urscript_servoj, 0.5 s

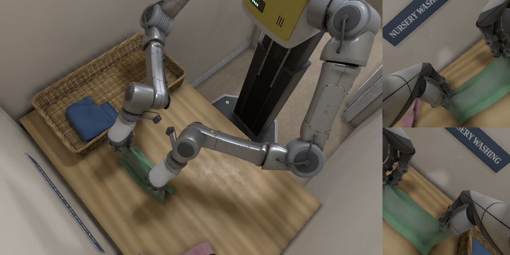R joints 45 17 -57 80 16 -66 55, 710 -3 113, 1 0 -100, 98 21 1, 1, tips 16 38 136, 26 54 136, 6 56 137, -11 51 131. L joints 36 35 -54 95 16 -69 65, 685 174 113, 1 0 -100, -100 -5 -1, 0, tips 17 -40 135, 26 -55 136, 7 -57 136, -12 -51 131. Torso joints 873. Base. Camera 809 440 1089, -31 -34 -89, -80 60 6
servoj([0.7787, 0.2982, -1.0002, 1.3946, 0.2824, -1.1442, 0.9561]) # right
rq_move(252) # right
set_thumb([0.016, 0.038, 0.136]) # right
set_index([0.026, 0.054, 0.136]) # right
set_middle([0.006, 0.056, 0.137]) # right
set_ring([-0.011, 0.051, 0.131]) # right
servoj([0.6305, 0.6104, -0.9491, 1.6562, 0.2727, -1.2097, 1.1385]) # left
rq_move(255) # left
set_thumb([0.017, -0.040, 0.135]) # left
set_index([0.026, -0.055, 0.136]) # left
set_middle([0.007, -0.057, 0.136]) # left
set_ring([-0.012, -0.051, 0.131]) # left
set_torso([0.873])
set_base([0.000, 0.000, 0.0000])

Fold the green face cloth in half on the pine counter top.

servoj([0.7564, 0.3607, -0.9985, 1.6050, 0.3150, -1.2963, 0.9708]) # right
rq_move(255) # right
set_thumb([0.019, 0.062, 0.128]) # right
set_index([0.023, 0.043, 0.132]) # right
set_middle([0.006, 0.047, 0.133]) # right
servoj([0.6082, 0.6570, -0.9297, 1.8383, 0.3150, -1.3475, 1.1396]) # left
set_thumb([0.019, -0.062, 0.128]) # left
set_index([0.023, -0.043, 0.131]) # left
set_middle([0.006, -0.050, 0.133]) # left
set_torso([0.872])
set_base([0.000, 0.000, -0.0002])
